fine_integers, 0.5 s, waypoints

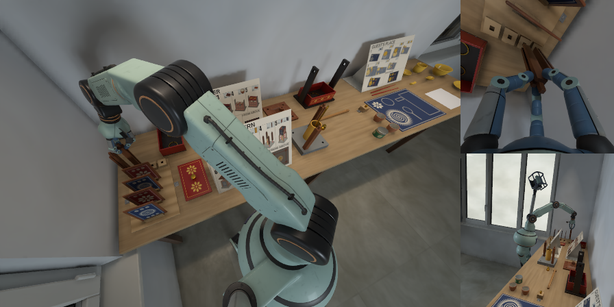R 582 354 1022, 5 29 -95, 17 94 30, 19, tips 0 -15 147, 17 8 151, -17 8 151. Base. Head -32 57. Camera 28 173 1550, 46 -29 -84, -53 -85 0
58169,35433,102151,2777,30706,4697,1897,0,-1546,14678,1665,815,15105,-1668,791,15093,0,0,0,-5590,10002

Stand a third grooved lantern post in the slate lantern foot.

58249,34096,105974,2945,30432,4577,447,0,-1152,14513,536,532,14713,-559,322,14662,11,1,0,-5573,9990
